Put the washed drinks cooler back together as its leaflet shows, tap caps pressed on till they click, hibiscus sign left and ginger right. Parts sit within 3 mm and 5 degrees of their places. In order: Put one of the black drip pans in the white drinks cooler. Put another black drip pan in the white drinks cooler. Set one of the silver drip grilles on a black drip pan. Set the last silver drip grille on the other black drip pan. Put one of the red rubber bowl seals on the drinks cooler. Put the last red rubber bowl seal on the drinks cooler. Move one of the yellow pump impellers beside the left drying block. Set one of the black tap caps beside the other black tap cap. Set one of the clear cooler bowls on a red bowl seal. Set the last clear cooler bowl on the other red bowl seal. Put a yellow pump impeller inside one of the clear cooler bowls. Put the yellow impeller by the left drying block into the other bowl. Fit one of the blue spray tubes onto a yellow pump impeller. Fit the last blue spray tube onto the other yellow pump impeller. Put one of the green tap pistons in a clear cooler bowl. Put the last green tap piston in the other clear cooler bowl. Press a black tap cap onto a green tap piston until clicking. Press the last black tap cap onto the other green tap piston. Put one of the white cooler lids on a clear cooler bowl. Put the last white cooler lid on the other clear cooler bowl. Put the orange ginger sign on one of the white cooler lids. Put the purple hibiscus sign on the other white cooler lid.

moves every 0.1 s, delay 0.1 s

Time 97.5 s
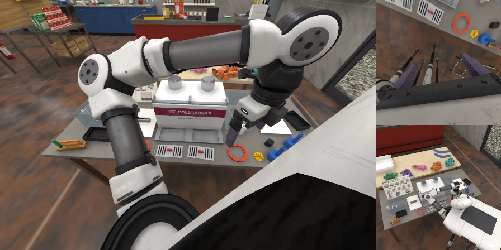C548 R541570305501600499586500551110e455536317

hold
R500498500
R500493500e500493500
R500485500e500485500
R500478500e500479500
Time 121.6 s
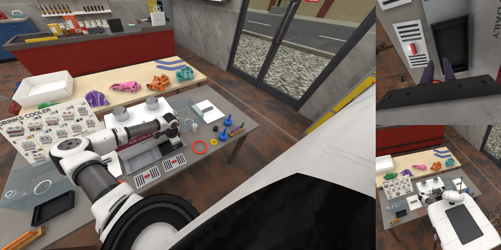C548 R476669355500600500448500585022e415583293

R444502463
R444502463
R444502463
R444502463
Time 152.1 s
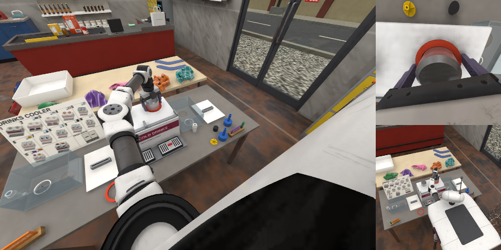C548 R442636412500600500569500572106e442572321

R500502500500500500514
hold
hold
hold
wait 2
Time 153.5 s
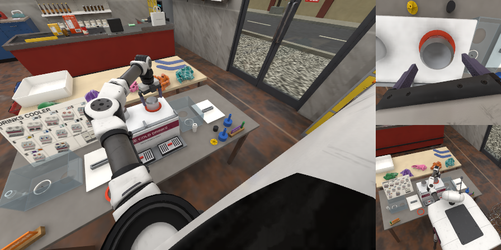C548 R445620408500600500569500572110e439565318

R490480474
R484490460
R479498447
R477503440
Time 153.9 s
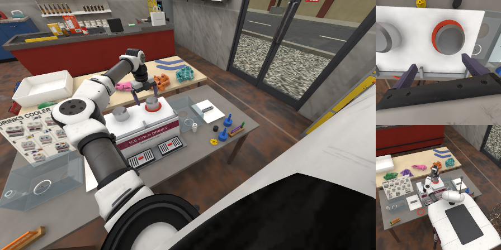C548 R440612396500600500569500572110e430558309

R477507436
R476509435
R476512435
R476516436498500500500
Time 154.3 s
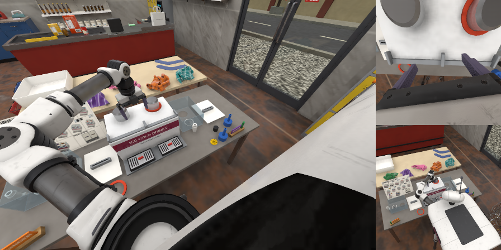C548 R431614370500600501569499572110e413556284

R477520438
R477523439
R477527439
R478529440
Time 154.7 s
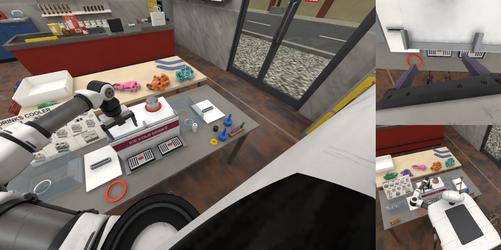C548 R421623344499600501569500572110e404558258

R479531442
R479532444
R479534445
R480536447
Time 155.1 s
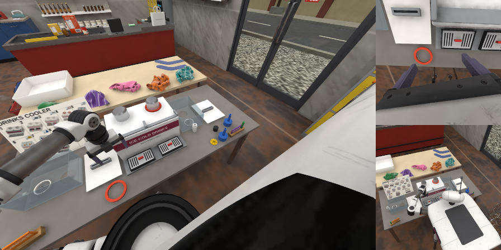C548 R412636320499600501569500572110e403564233

R482540453
R485546461
R489552470
R493556480
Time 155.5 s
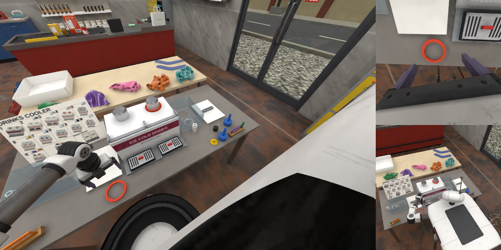C548 R405654302500600500569500572110e407571215

R496551489
R497541495e501525500
R499526498500500500500e500516503
R500511499e500506501
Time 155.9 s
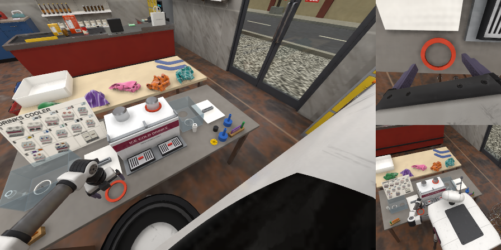C548 R404674297500600500569500572110e408582212

R500502500e500501500
hold
hold
R494509505
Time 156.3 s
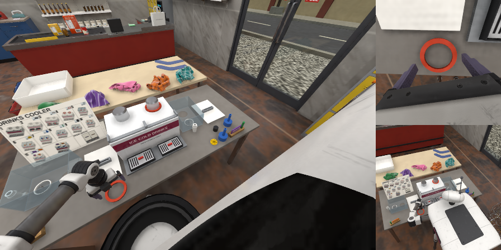C548 R404675297500600500569500572110e408584212

R489518510
R488521512
R491518509
R496512504
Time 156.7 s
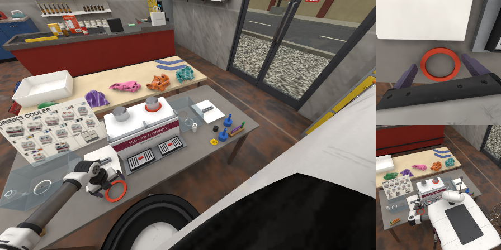C548 R400682301500600500569500572110e407587216

R502507498
R508503492
R511501489
R510500490
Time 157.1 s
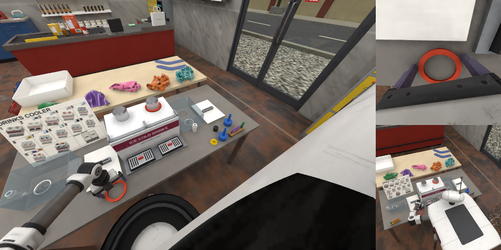C548 R402684299500600500569500572110e407589217

R508500493
R504500496e502502495
hold
hold
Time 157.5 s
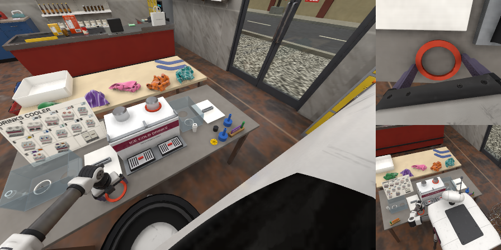C548 R404684297500600500569500572110e408589214

R500500500
R500500500500500500460
R500500500500500500460
R500500500500500500460
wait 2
R500500500500500500490
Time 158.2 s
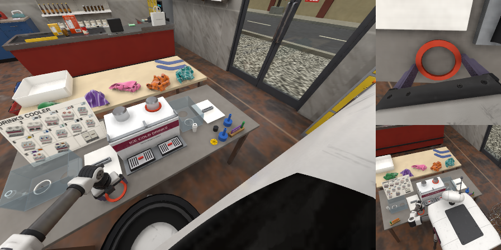C548 R404684297500600500569500572106e408589214

R500498500500500500490
R500488500500500500490
R500475501
R500459502
R500446503e500471496
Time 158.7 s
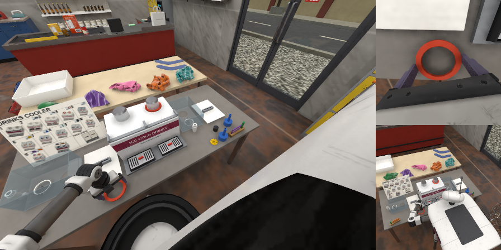C548 R404679297500600500569500572106e408586213

R500438505
R501435509
R500434514e499469508
R500436518
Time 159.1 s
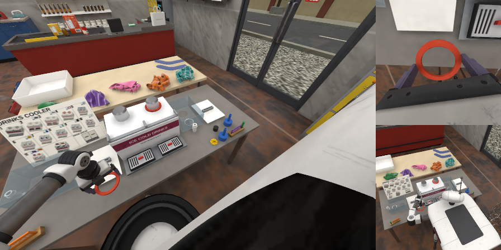C548 R404654299499600501569500572106e409572211

R499440523
R499445529
R499452536
R498459542
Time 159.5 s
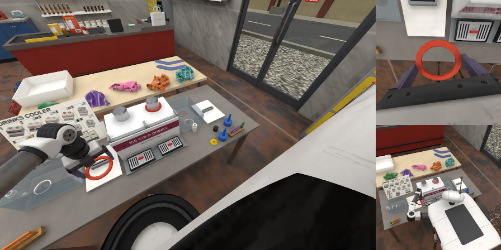C548 R404629308500600500569500572106e407561218

R498465550
R498469558
R497475563
R497480565
